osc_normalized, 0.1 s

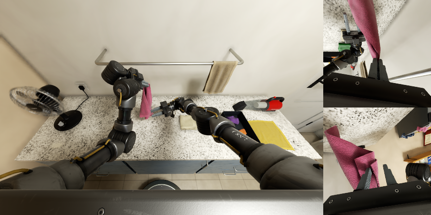R 582 63 435, -30 94 -17, -96 -29 6, 34. L 620 87 655, 53 -49 -69, 85 32 43, 3. Base. Head 0 50. Camera 127 0 1040, 64 0 -77, 0 -100 0

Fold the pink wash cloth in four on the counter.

[-0.002, 0.000, 0.001, 0.000, 0.000, 0.000, 0.38, 0.000, 0.000, 0.000, 0.000, 0.000, 0.000, 0.96, 0.000, 0.000, 0.000, 0.000, 0.000]
